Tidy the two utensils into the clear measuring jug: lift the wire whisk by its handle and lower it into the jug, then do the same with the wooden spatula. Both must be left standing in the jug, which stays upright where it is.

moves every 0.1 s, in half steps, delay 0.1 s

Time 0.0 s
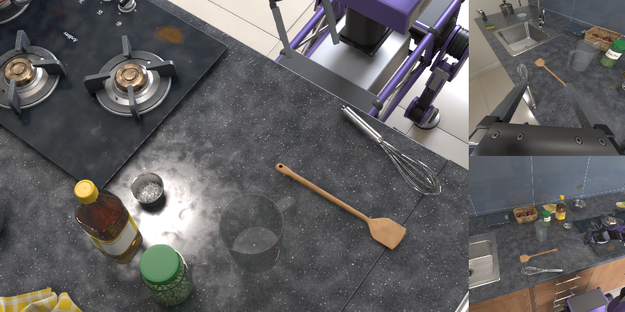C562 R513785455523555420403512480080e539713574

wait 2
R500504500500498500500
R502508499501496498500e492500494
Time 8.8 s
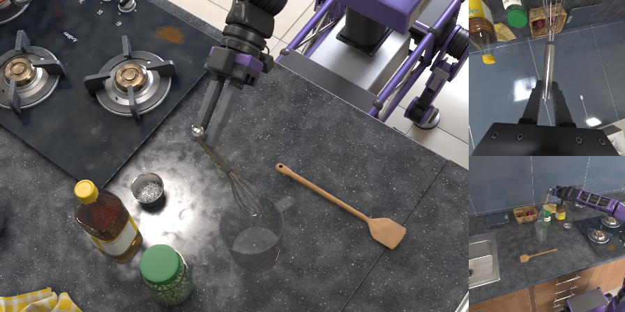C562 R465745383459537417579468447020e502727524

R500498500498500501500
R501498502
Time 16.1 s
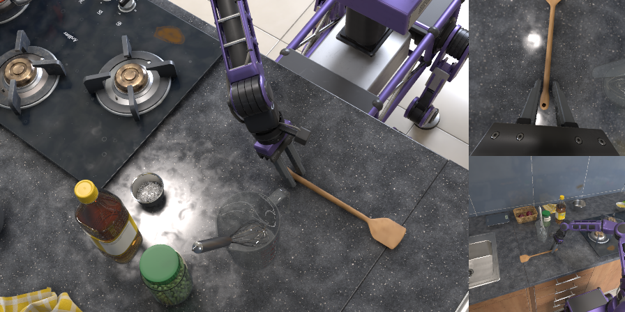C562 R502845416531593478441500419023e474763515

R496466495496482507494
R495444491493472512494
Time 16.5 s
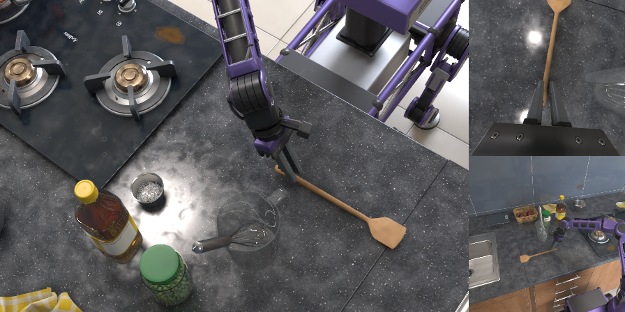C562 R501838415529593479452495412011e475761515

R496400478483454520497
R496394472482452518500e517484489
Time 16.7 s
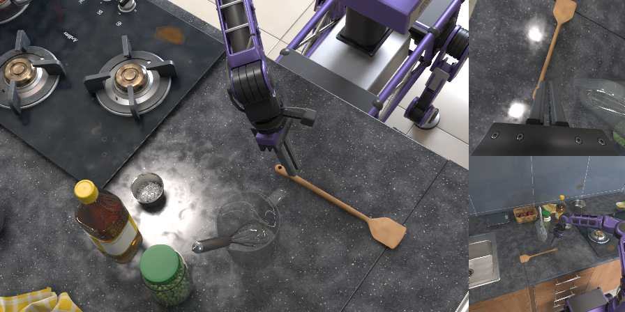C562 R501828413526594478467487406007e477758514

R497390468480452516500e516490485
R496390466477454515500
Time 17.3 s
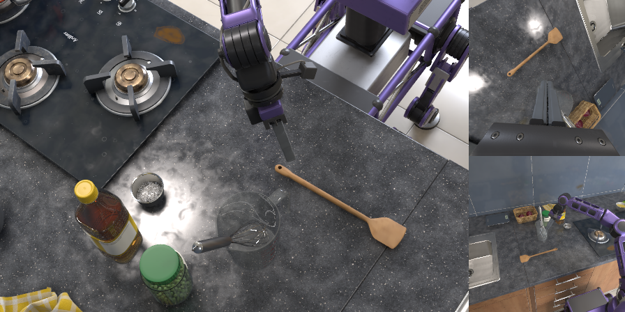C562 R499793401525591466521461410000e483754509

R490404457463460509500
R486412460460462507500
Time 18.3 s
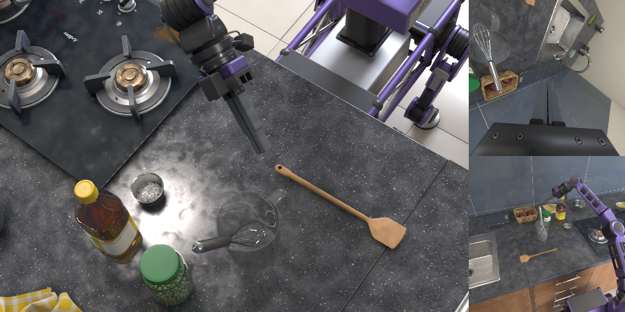C562 R489753383542556429571431488000e485759503

R476472488456482528500
R477476492457484529500
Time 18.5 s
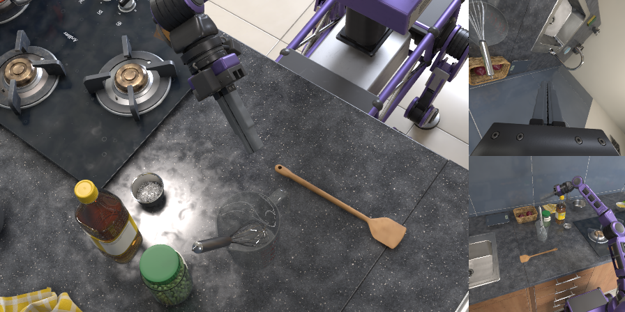C562 R486749381544547423577436505000e482761504

R477478492458488533500
R481482493460490535500
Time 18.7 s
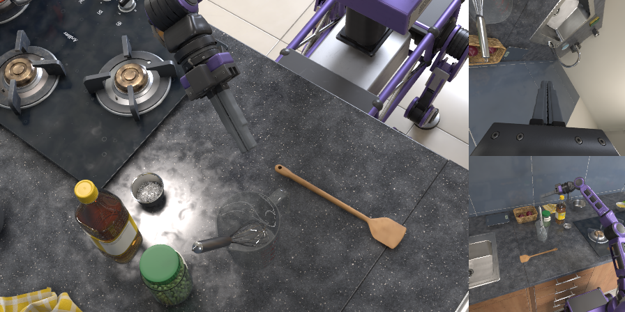C562 R483747380544539419583447520000e479764505

R484484494461490538500
R484488494466492539500
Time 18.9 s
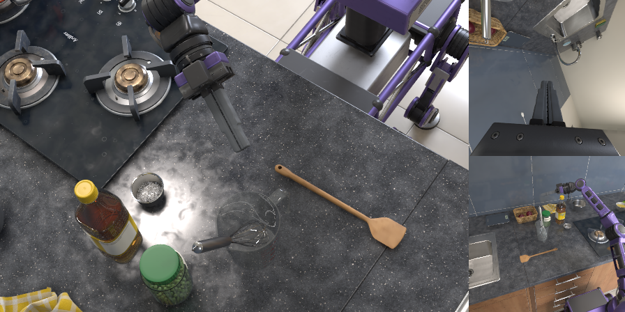C562 R481745380543532416588462530000e477766507

R486490496471494538500
R491492498477496530500
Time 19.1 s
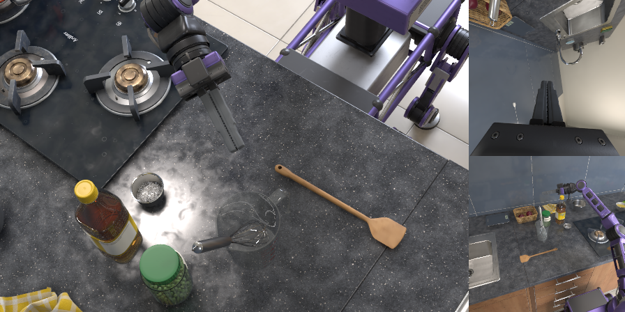C562 R480743379541527413591480537000e475769508

R493496498483498522500e492498515
hold
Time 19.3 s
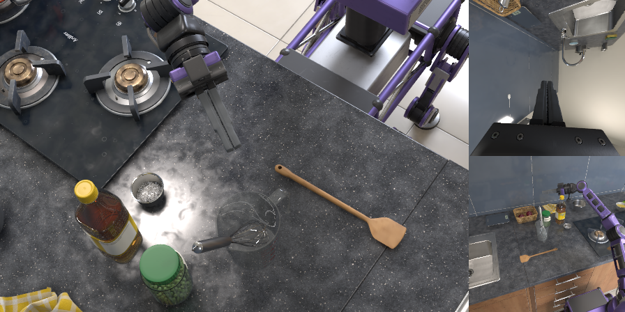C562 R478742379540524412592494540000e474770509

hold
R500500500500500500500
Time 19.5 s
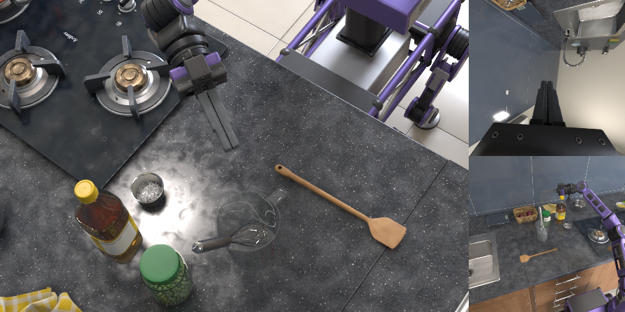C562 R478742379539523411592500540000e474769510

hold
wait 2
R504520507502500506540
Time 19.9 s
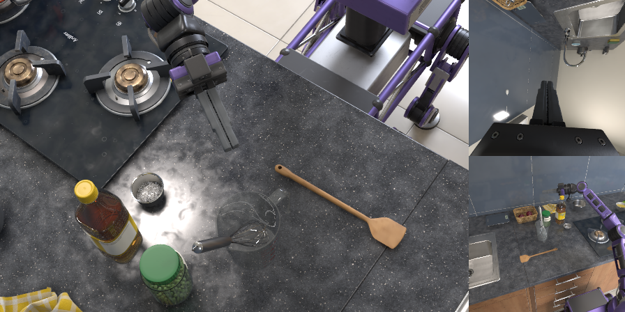C562 R478742379539523411592500540000e474769510

R509542516503500510540e478502540
R512566528504500513540
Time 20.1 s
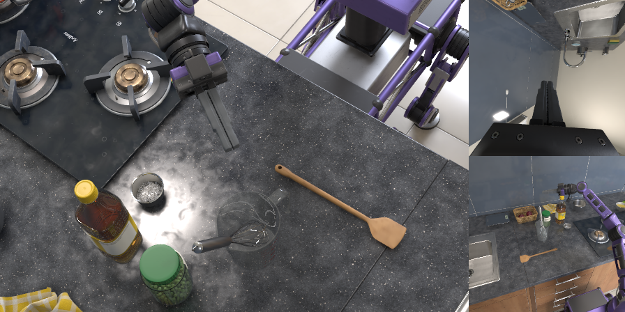C562 R479743379539524411592501540006e473769511

R516582535506498519529e470502567
R520598538511498522500e476492567
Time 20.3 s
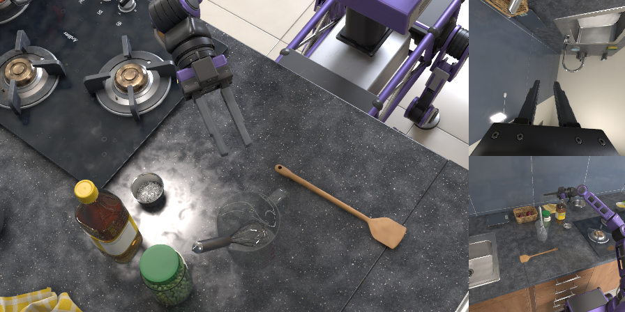C562 R480750382537527411592505540035e470770517

R521604542515498523500
R521608544519498523500
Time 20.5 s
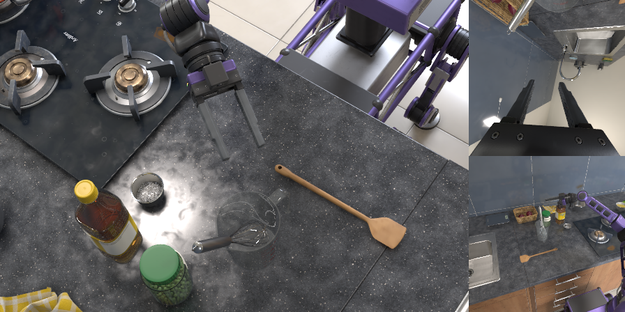C562 R482760386535532412591511541050e467769525

R521610544524496524500
R522612546530492523500
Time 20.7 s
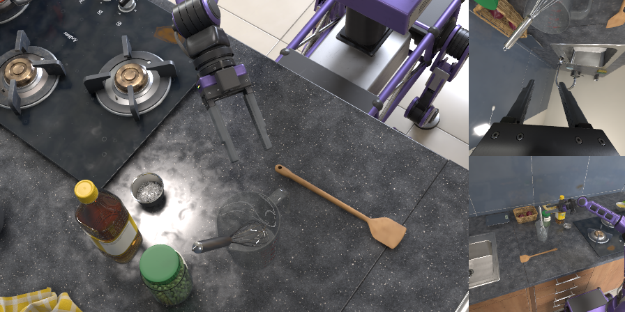C562 R484772391533541415589516542050e465768530

R522612546536488523500
R520612548540484524500
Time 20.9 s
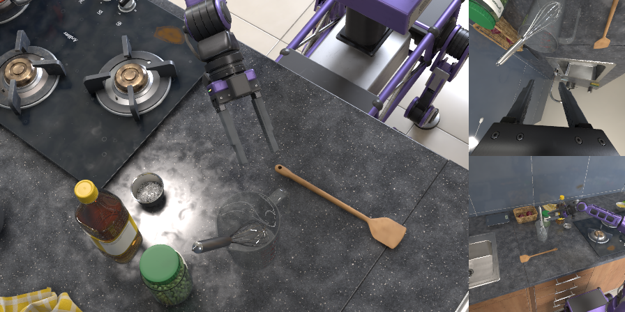C562 R487783396531552420586520546050e465766533

R523610550542482523500
R521608550543478519500
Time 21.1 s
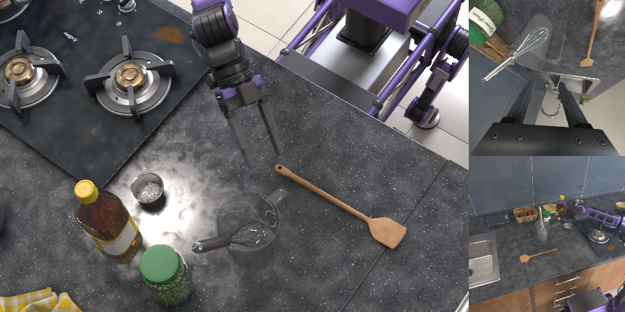C562 R489796401530565431582520554050e466764533

R523604550542474517500
R521598550540472515500
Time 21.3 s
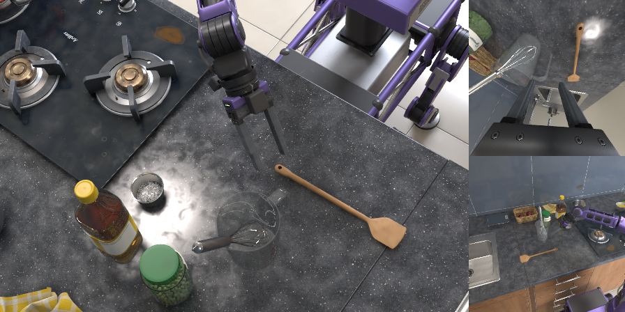C562 R492807407530577444576516563050e467763530

R520586548537472512500e507518458
R518566539529478508500e506518465
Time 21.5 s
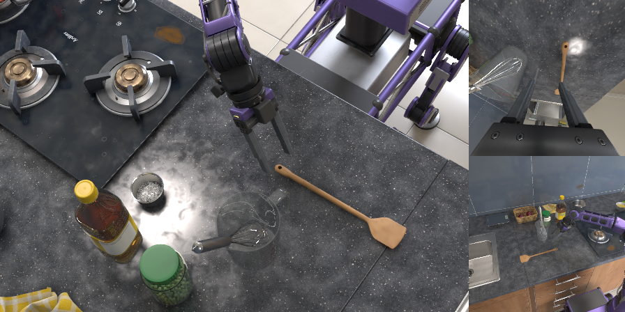C562 R494818413531586459568510573050e468764526

R512548528521484506500e505512474
R506524515511490503500
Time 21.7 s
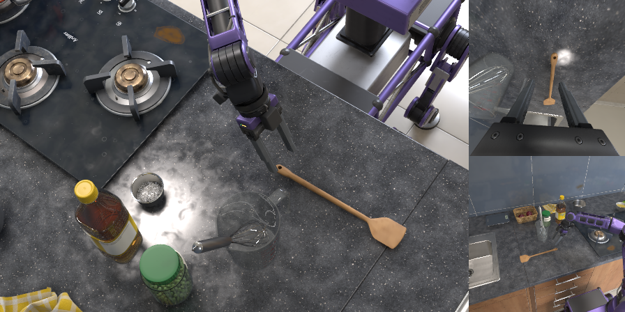C562 R496826417531591472561504579050e469766523

R501508504
hold
